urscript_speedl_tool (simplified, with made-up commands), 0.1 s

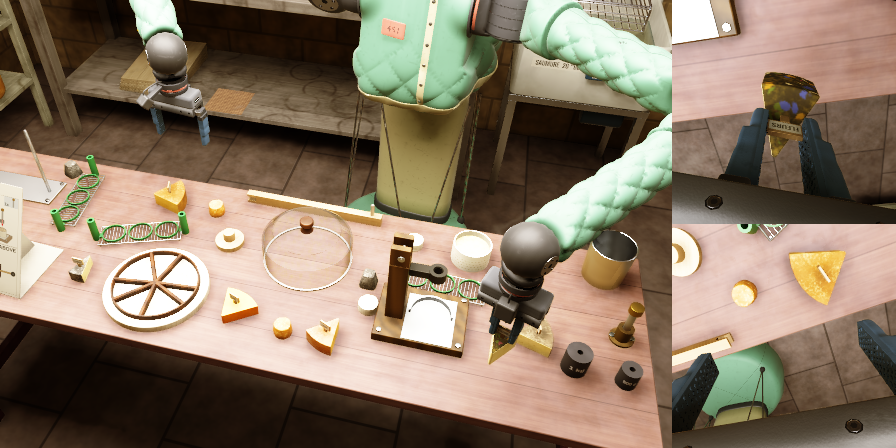R -357 868 1209, 0 100 0, -93 0 36, 110. L 304 902 666, 0 100 0, 81 0 -58, 26. Base. Camera 1093, 0 69 72, 100 -1 0

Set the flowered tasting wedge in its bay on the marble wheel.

right: speedl(in_tool([0.000, 0.000, 0.000, 0.00, 0.00, 0.00]), a=5)
right: rq_move(0)
left: speedl(in_tool([-0.073, -0.210, -0.062, -0.01, 0.00, -0.58]), a=5)
left: rq_move(201)
set_base([0.000, 0.000, 0.00])
